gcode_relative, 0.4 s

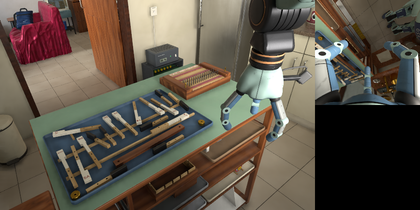R 329 -198 1082, 2 0 -100, -37 93 -1, 93, tips 0 -59 147, 45 26 147, -45 26 147. Base. Camera 147 225 1415, 65 -52 -55, -65 -76 -5

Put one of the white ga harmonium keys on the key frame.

G91 G1 X67.4 Y91.6 Z0.0 A0.6 B-0.7 C15.5 S61.1
M100 (thumb) 0.0 11.3 -0.1
M100 (index) -12.6 -7.0 0.0
M100 (middle) 12.6 -6.9 0.0
